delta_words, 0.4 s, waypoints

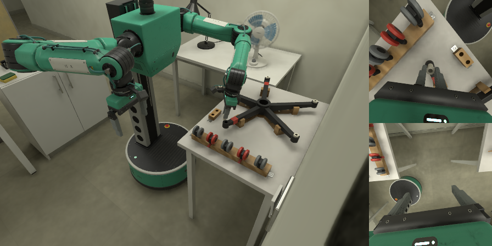R -190 476 557, 0 100 0, -54 0 -84, 110. L 177 700 855, -14 99 0, 4 1 100, 21. Base. Camera 820, -2 66 75, 100 4 0

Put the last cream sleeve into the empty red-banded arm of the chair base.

R right 0 L right 12 down 13 tipaway 1 tipleft 8 close 8 B500500500
